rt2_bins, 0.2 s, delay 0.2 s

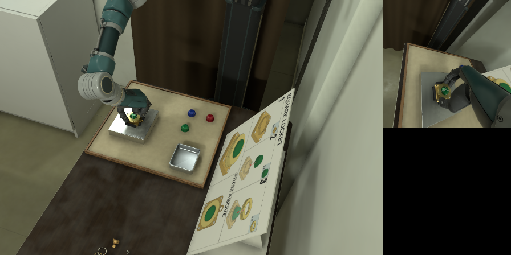R 546 -125 57, 0 -1 -100, -89 45 0, 36, tips 14 21 124, 24 73 125, 6 71 125, -10 43 56, -22 42 51. Base. Camera 1158 337 901, -59 -25 -77, -44 90 4

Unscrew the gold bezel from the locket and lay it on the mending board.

0 128 128 128 128 127 97 139 128 125 128 128 132 128 128 131 128 128 128 128 128 128 128 128 128 128
